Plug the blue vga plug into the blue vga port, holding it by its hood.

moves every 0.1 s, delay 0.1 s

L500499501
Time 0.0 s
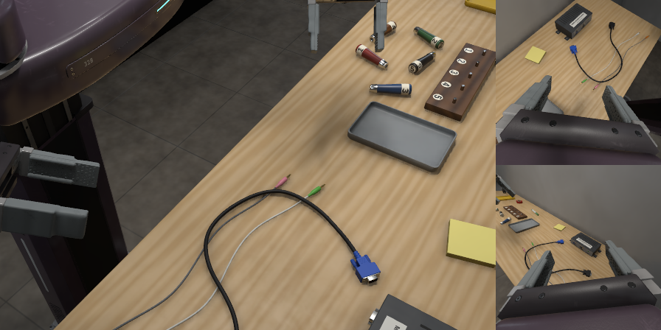C546 R460608341596529505515468407094e397524323 L539623433500573432400506507094e522514471

R502503498500501501500 L501499506500498500500
R506508495500504503500 L503500513500495500500
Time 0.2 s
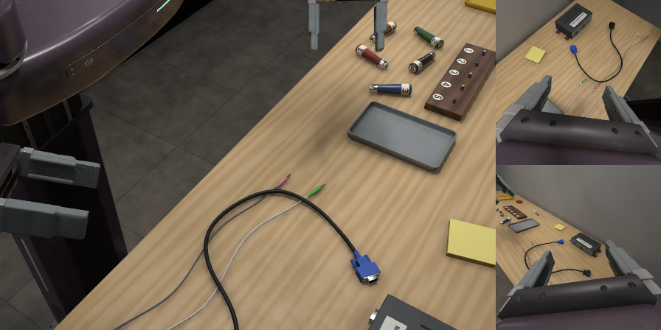C546 R460608340596529505514468407094e397524323 L539623433500573432400506506094e522514471

R513514490499507506500 L506500521500493500500
R518520485498510508500 L508500527500491500500
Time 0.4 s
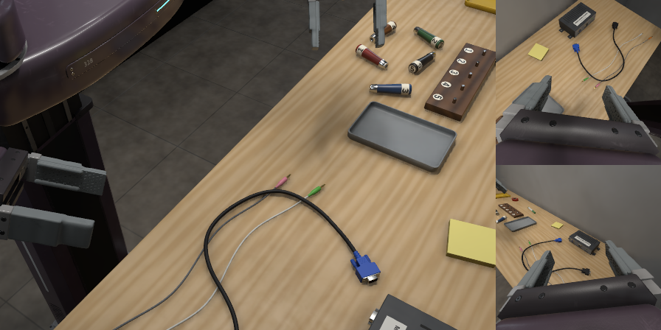C546 R462610339595532501512468406094e399525322 L540623437503573432400506502094e522514473

R523524482498513509500 L507500525500491500500
R526526481498515510500 L504500519500493500500
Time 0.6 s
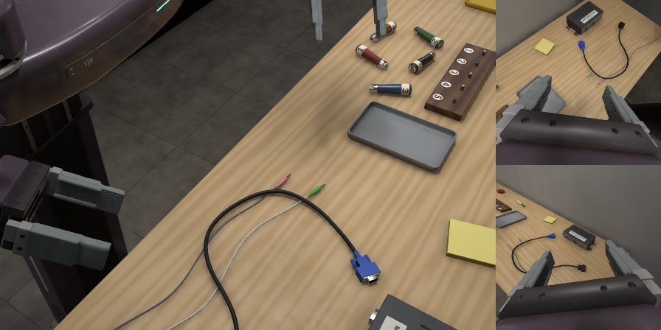C546 R467616335592538493506467406094e406527320 L542623443508573432400506494094e521514477

R528525480497516510500 L502499511500496500500
R531523481496516509496 L501499504
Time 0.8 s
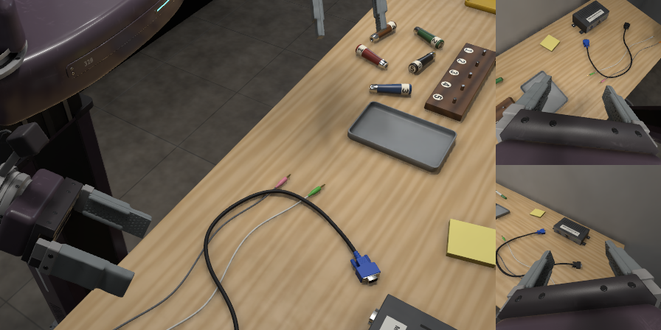C546 R473622330588544483498466406094e418530319 L543623447511573432401506490094e520514481

R534521484496517507500
R536518487496519505495
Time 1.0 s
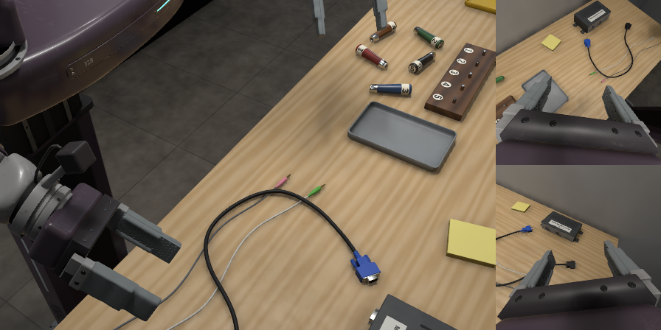C546 R481627326582549471489464407090e435533320 L543623447512573433401506489094e520514481

R537515491496519503500
R539513495496519502494
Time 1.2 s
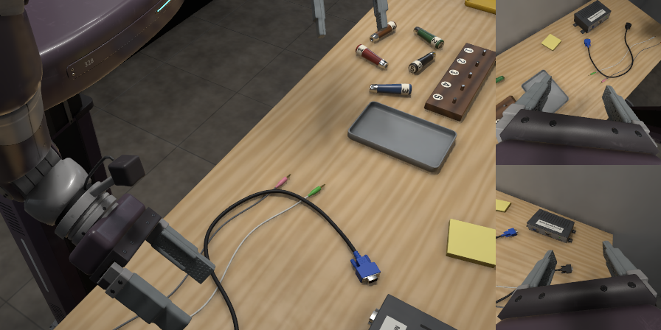C546 R489631323576551459478461411085e453536327 L543623447512573433401506489094e520514481

R540512500497519500500
R541511505499519498494
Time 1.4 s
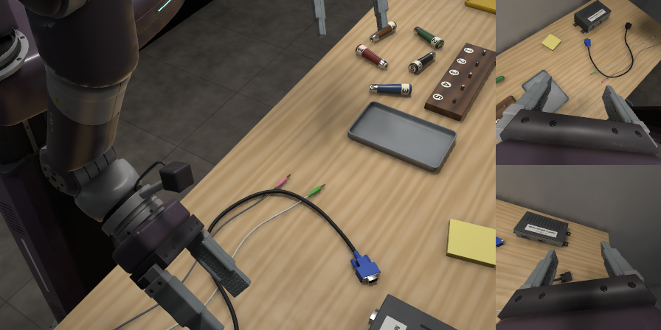C546 R498634322569550448467458416079e469538339 L544623447512573433401506489094e520514481

R540511511500519496500
R539511516502519495494
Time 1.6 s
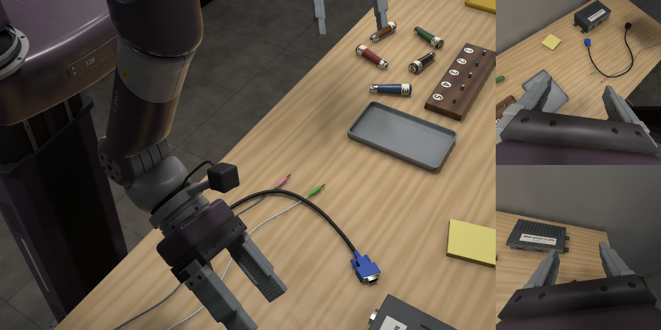C546 R508637323562548438454459421074e479541352 L544623447512573433401506489094e520514481

R537512522504518495500
R536513526506517494496
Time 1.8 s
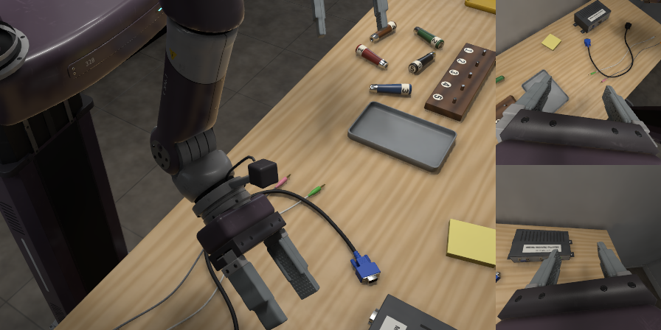C546 R516640327555547431442462428068e485543364 L544623447512573433401506489094e520514481

R533515530507517493500
R530516534509516493500
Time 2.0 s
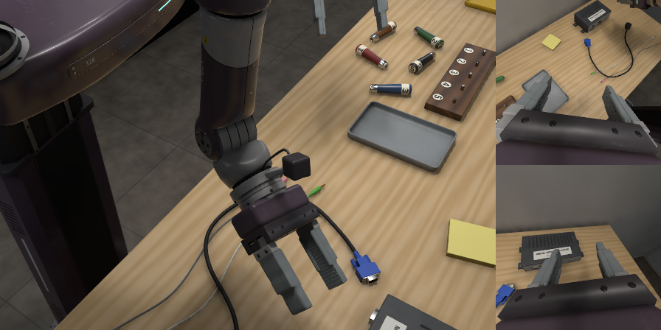C546 R524643333548547426431468435064e489546374 L544623447512573433401506489094e520514481

R527517538510514494500
R525519541512513495497
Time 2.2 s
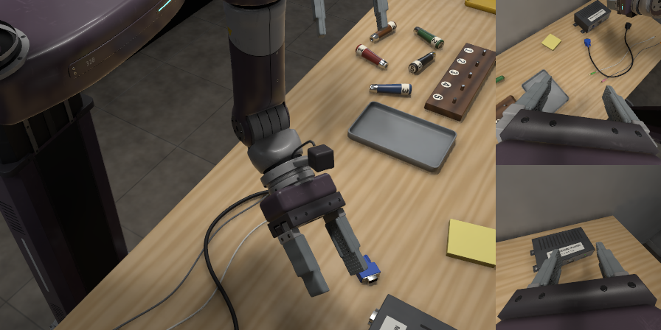C546 R531647341541550424422476442064e491550383 L544623447512573433401506489094e520514481

R521520543513512495500
R518521544513512495500
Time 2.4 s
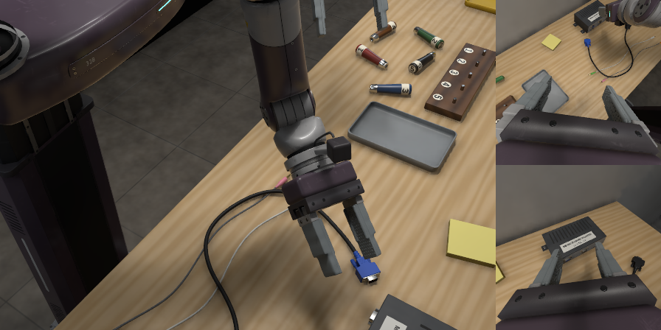C546 R537651351536555425416484449061e493554389 L544623447512573433401506489094e520514481

R515520543513511496500
R512518539512509497500
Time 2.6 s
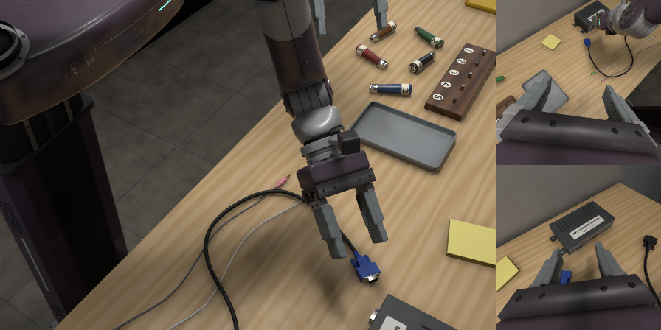C546 R541656361531561427411492456061e493558395 L544623447512573433401506489094e520514481

R508514530509506498500
R504510521507504499500
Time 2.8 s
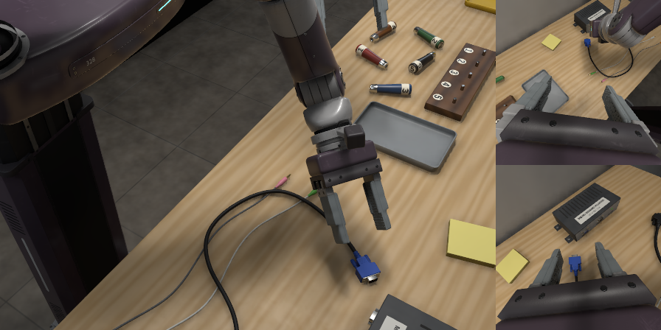C546 R544660369527566430408497461061e493562399 L544623447512573433401506489094e520514481

R502505511505502499500
R500501503
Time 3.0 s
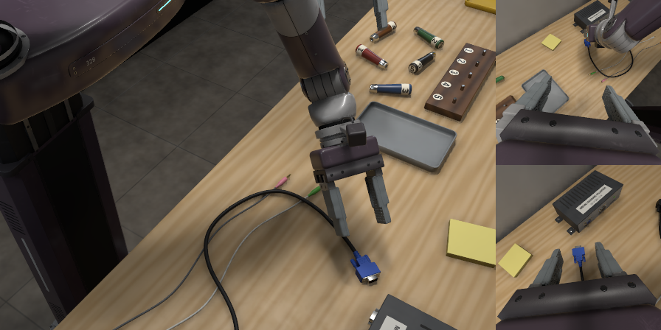C546 R545662374526569432407499464061e493564401 L544623447512573433401506489094e520514481

hold
R498499499500500500500
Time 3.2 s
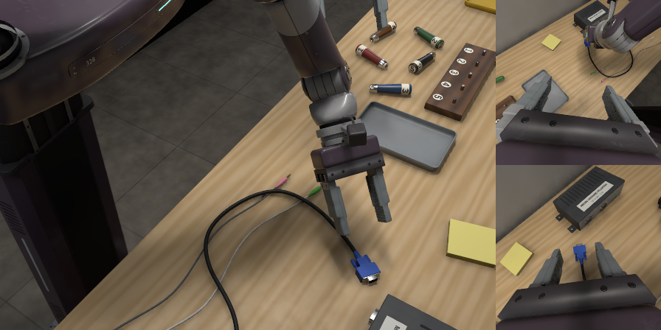C546 R545663374526570433407500464061e493565402 L544623447512573433401506489094e520514481

hold
hold
hold
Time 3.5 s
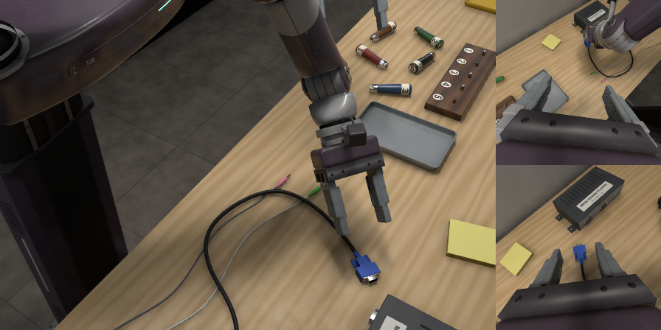C546 R545663374526570433407500464061e493565402 L544623447512573433401506489094e520514481

L498499499
R497498499 L497498499
L497498499
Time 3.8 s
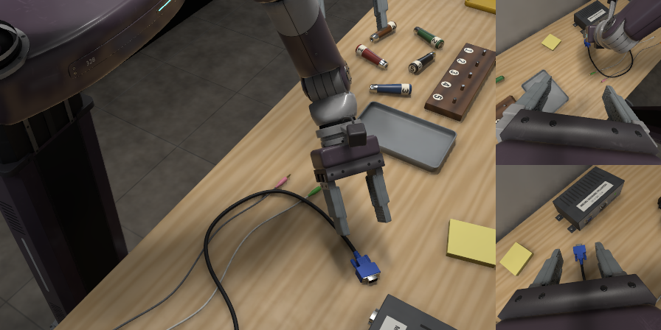C546 R545663374526570433407500464061e493565402 L543623447512573433401506489094e520514481

R498498499
hold
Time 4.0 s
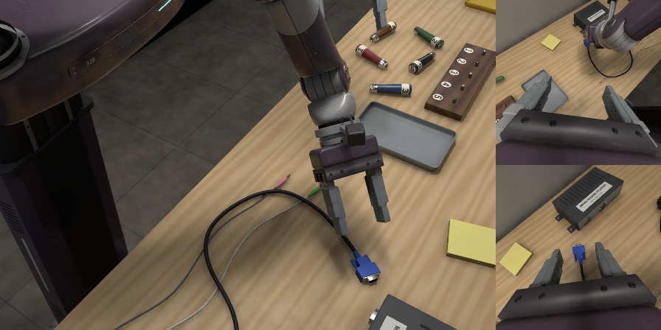C546 R544662374526570433407500464061e493564402 L543623447512573433401506489094e519514481

hold
R502508495499500500500
